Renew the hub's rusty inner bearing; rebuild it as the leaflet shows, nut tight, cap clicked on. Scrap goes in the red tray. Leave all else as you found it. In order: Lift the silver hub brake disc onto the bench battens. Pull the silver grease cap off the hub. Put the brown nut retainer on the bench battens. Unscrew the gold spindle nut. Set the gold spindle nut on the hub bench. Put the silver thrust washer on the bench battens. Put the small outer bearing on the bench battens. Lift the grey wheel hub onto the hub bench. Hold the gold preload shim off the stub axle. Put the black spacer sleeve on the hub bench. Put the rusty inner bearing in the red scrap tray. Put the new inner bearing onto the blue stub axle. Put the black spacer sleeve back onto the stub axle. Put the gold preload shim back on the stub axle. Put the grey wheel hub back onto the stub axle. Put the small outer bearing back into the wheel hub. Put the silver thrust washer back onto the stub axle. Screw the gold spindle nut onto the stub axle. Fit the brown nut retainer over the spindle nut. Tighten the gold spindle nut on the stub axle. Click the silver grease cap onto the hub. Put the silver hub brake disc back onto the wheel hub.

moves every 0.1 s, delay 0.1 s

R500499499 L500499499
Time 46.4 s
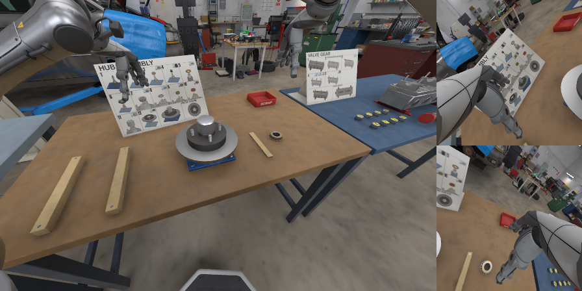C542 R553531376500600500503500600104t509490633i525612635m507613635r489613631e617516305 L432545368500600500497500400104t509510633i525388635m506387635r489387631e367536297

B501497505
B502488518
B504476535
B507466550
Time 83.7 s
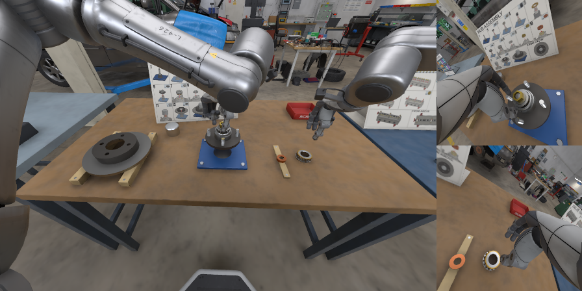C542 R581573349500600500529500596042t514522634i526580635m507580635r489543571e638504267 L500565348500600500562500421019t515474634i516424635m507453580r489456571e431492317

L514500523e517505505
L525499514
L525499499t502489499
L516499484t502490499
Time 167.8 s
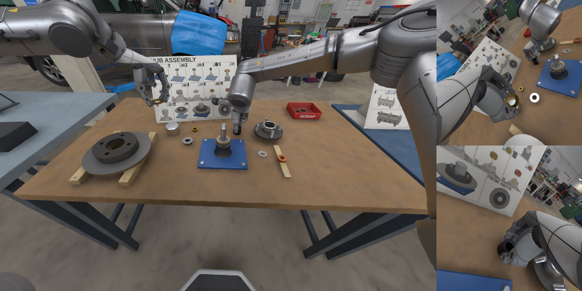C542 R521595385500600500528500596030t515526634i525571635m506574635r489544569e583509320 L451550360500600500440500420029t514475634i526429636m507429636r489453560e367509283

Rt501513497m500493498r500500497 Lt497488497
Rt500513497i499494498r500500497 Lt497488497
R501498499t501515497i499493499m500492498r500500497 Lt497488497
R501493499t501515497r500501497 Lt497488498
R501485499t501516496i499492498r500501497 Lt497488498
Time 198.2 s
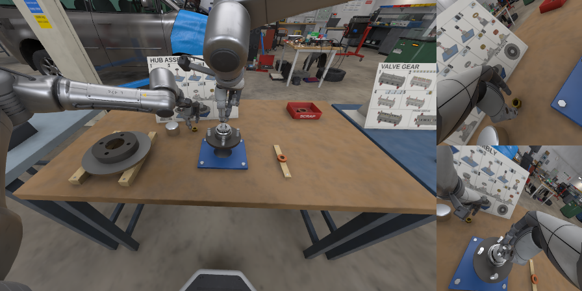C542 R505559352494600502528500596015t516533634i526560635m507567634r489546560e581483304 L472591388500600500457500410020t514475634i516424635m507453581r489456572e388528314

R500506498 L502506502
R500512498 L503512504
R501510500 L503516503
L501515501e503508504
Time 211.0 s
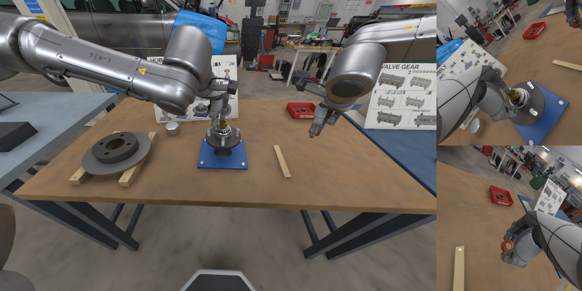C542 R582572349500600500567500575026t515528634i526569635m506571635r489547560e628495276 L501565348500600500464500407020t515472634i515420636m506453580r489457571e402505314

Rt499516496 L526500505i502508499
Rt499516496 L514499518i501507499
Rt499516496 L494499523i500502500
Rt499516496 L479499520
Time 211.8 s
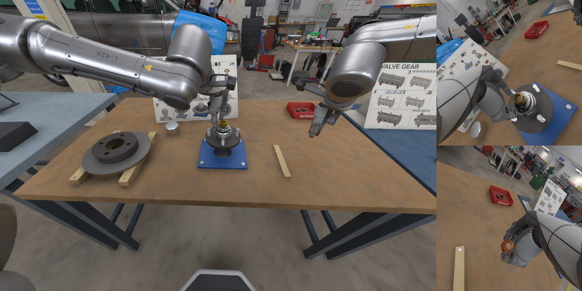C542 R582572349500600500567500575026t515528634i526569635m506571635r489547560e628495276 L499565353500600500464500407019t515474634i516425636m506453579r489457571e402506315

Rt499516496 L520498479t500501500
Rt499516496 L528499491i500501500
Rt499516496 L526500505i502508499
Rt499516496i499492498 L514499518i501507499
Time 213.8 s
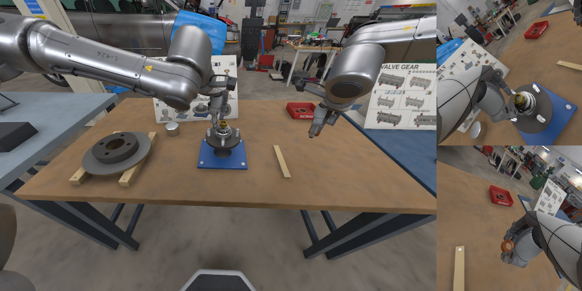C542 R582573349500600500567500575026t515528634i525569635m506571635r489547560e628495276 L499565353500600500464500407019t515474634i517425635m506453580r489457571e402505315

Rt497516496 L520498479t500501500
Rt497516496 L528499491
Rt497516496 L526500505i501508499
Rt497516496 L514500518i501507499e515502507
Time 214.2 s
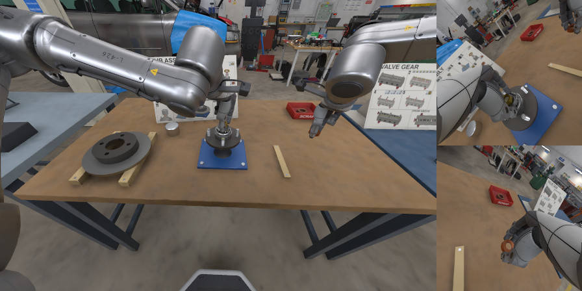C542 R582573349500600500567500575026t515528634i525569635m506571635r489547560e628495276 L507565347500600500463500407020t515474634i516422635m506453580r489457571e407504316

Rt497516496 L494499523i500502500
Rt497516496 L479499519
Rt497516496 L470498507
Rt497516496 L470499497t502490499
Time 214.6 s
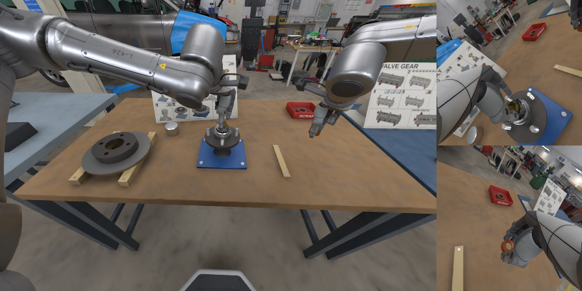C542 R581572349500600500567500575026t515528634i525569635m506571635r489547560e628495276 L504565355500600499464499407027t513482635i517425635m506453580r489457571e407505318

Rt496516496 L481500494t502491499
Rt496516496 Lt500498500
Rt496516496m501492497
Rt496516496 Lt500502500
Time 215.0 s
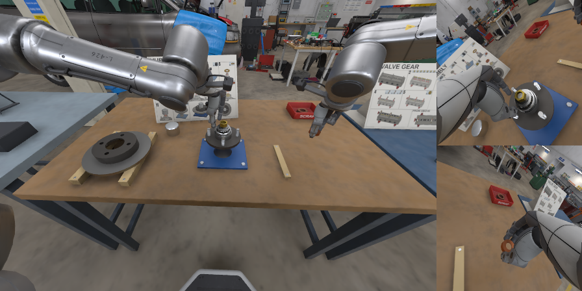C542 R582572349500600500567500575026t515528634i525569635m506571635r489547560e628495276 L499565353500600500463500407017t515472634i517425635m506453580r489457571e400506314

Rt496516496 L500499497
Rt496516496 L503499487
Rt496516496 L509499477
Rt496516496 L519498480
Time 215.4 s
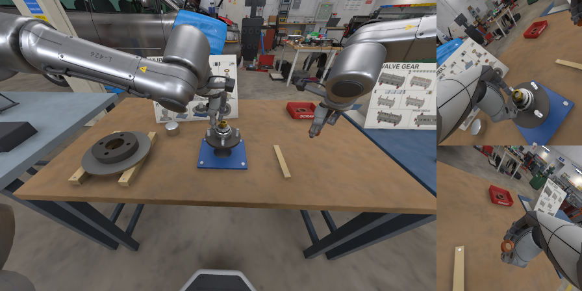C542 R582572349500600500567500575026t515528634i525569635m508571635r489547560e628495276 L500565350500600500463500407019t515474634i517425635m506453580r489457571e401505314

Rt496516496 L527499491i500501500e527494510
Rt496516496 L526500505i501508499
Rt496516496 L515499518i501507499
Rt496516496 L495499523i500502499
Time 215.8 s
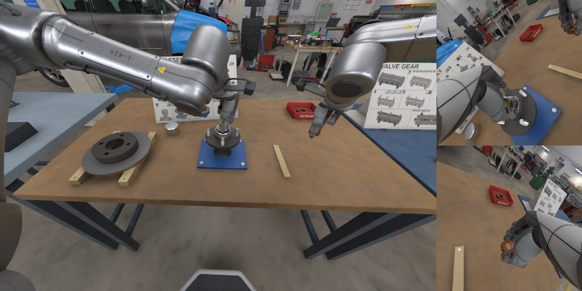C542 R582572349500600500567500575026t515528634i525569635m508571635r489547560e628495276 L508565348500600500463500407019t515474634i516423636m506453580r489457571e409503317

Rt496516496 L478499520i500501500
Rt496516496 L469499507i499499500
Rt496516496 L470500495t502489499
Rt496516496 L486500481
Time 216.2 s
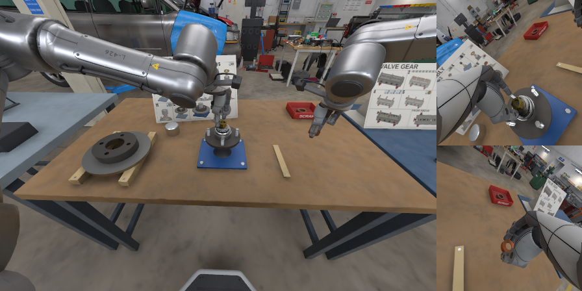C542 R581572349500600500567500575026t515528634i525569635m508571635r489547560e628495276 L501565355500600500464500407022t514477634i516425635m506453580r489457571e405505316

Rt496516496 L503499474t500498500e502493497
Rt496516496 L520498479
Rt496516496 L528499491t500501500i500501500
Rt496516496 L526500505i502508499
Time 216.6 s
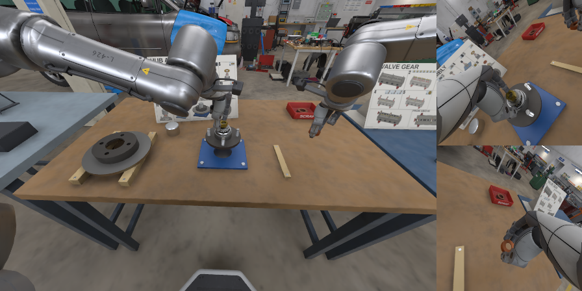C542 R582572349500600500567500575026t515528634i525569635m508571635r489547560e628495276 L504565347500600500464500407022t515473634i515417636m506453580r489457571e404503315

Rt496516496 L514499518i501507499
Rt496516496 L495499523i500502500
Rt496516496 L479499520
Rt496516496 L470499507
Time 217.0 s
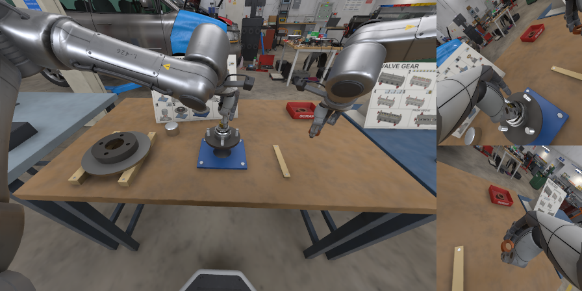C542 R581572349500600500567500575026t515528634i525569635m508571635r489547560e628495276 L508565353500600499463499407025t514480634i516425635m506453579r489457571e409504318

Rt496516496 L470500495t502490499e474501488
Rt496516496 L485500482t502491499e486496491
Rt496516496 L503499474t500498500
Rt496516496 L520498479
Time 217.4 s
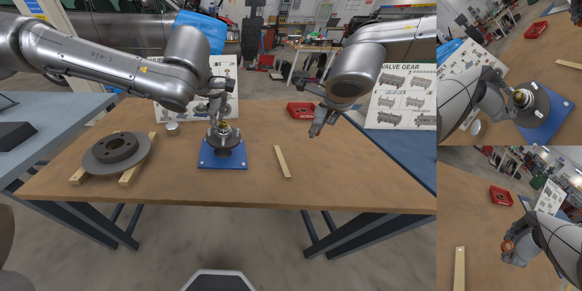C542 R582572349500600500567500575026t515528634i525569635m508571635r489547560e628495276 L500565350500600500464500407017t515472634i516424635m506453579r489457571e401505314

Rt496516496 L528499491t500502501
Rt496516496 L525500505i502508499
Rt496516496 L514499518i501507499
Rt496516496m499493497 L495499523i500502500
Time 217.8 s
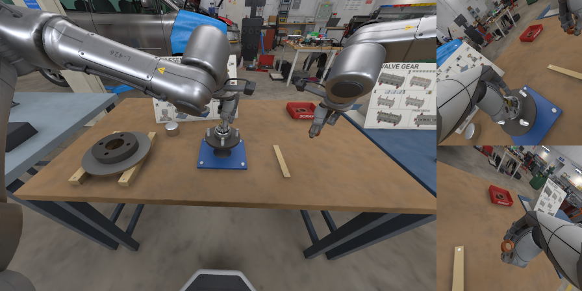C542 R582573349500600500567500575026t515528634i525569635m508571635r489547560e628495276 L509565349500600500463500407019t514474634i517424635m506453579r489457571e409503317

Rt496516496 L479500520
Rt496516496 L469499507e474503490
Rt496516496 L470500495t502489499e474500487
Rt496516496 L486500481t502492499
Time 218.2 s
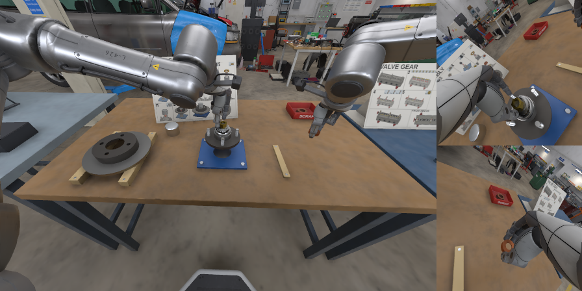C542 R581572349500600500567500575026t515528634i525569635m507571634r489547560e628495276 L501565355500600500464500407022t514477635i517425635m506453580r489457571e405505316

Rt496516496 L503499474t501498499
Rt496516496 L520498479
Rt496516496 L528499491t500502500i500501500
Rt496516496 L526500505i502508499
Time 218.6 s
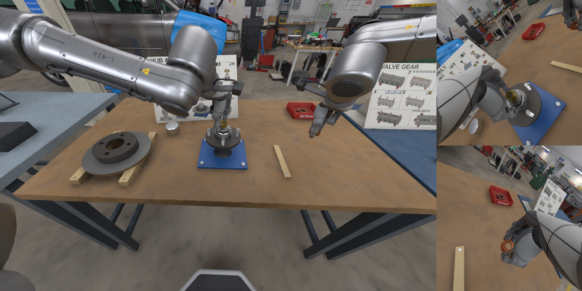C542 R582572349500600500567500575026t515528634i525569635m507571634r489547560e628495276 L502565347500600500464500407021t515473634i515418636m506453580r489457571e404504315

Rt496516496 L514499518i501507499
Rt496516496 L495499523i500502499
Rt496516496 L479499519i499500500e483505496
Rt496516496 L469499507e475503490
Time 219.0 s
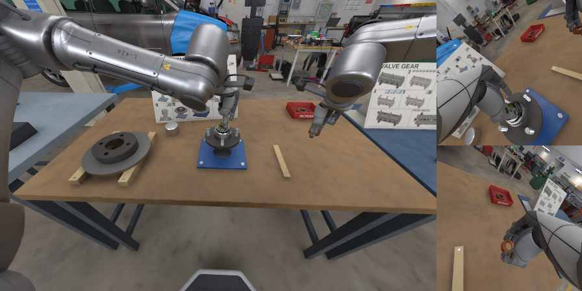C542 R581572349500600500567500575026t515528634i525569635m507571634r489547560e628495276 L508565353500600499463499407025t513480635i517426635m506453580r489457571e409505318

Rt496516496 L470500495t502490499e473502488
Rt496516496 L486500482t502491499e486499492
Rt496516496 L503498474t500498500e501495498
Rt496516496 L520498479e517495506
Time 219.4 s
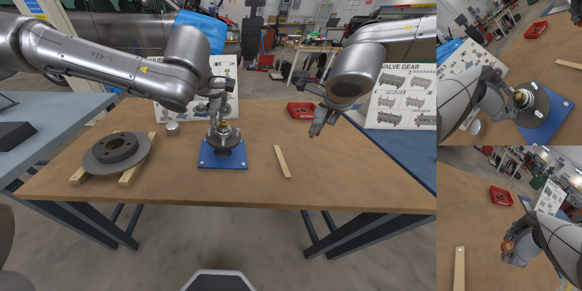C542 R582572349500600500567500575026t515528634i525569635m507571634r489547560e628495276 L500565350500600500464500407017t515473634i516424635m506453580r489457571e401505314

Rt496516496m500493498 L528499491i500501500e527496511
Rt496516496 L526500505t500501500i502508499
Rt496516496 L514499518i501507499
Rt496516496 L495499523i500502500
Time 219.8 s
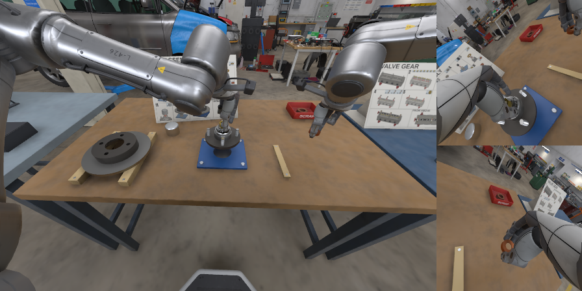C542 R582572349500600500567500575026t515528634i525569635m507571635r489547560e628495276 L509565349499600500463500407019t515473634i516424635m506453579r489457571e409503317

Rt496516496 L479499520
Rt496516496i499492497 L469499507
Rt496516496 L470500495t502489499
Rt496516496 L486500482t502491499
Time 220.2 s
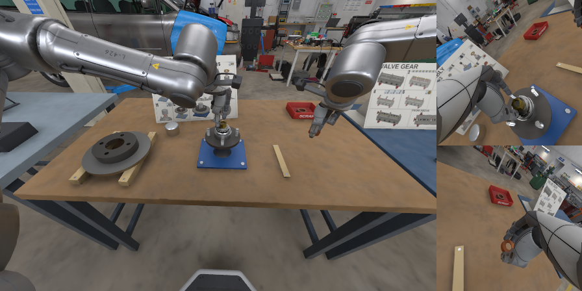C542 R581572349500600500567500575026t515528634i526569635m507571635r489547560e628495276 L501565355500600500464500407022t514477634i516425636m506453579r489457571e405505316

Rt496516496i499493498 L503499474t501498500e503494498
Rt496516496 L520499479t500501500e518492505
Rt496516496 L528499490i500501500
Rt496516496 L526500505i502508499
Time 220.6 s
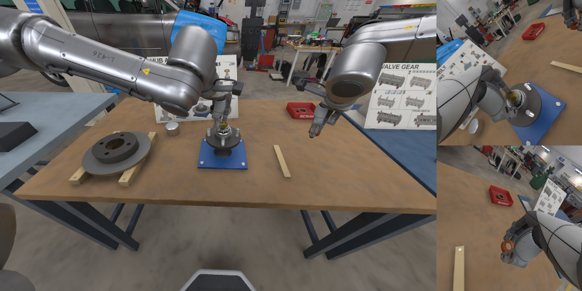C542 R582572349500600500567500575026t515528634i526569635m507571635r489547560e628495276 L504565347500600500464500407021t515473634i515418636m506453580r489457571e404503315

Rt496516496 L514499518i501507499
Rt496516496 L494499523i500502499
Rt496516496 L479499520
Rt496516496 L470499507i499499500
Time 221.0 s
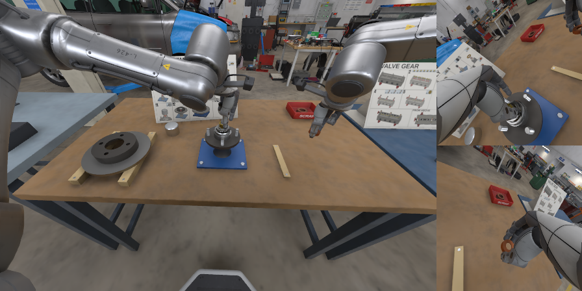C542 R581572349500600500567500575026t515528634i526569635m507571635r489547560e628495276 L508565353500600499463499407024t513480635i517426635m506453580r489457571e409504318

Rt496516496 L470500496t502490499
Rt496516496 L485500482t502492499e486497491
Rt496516496 L503499474t500498500e502493497
Rt496516496 L520498479e518493506
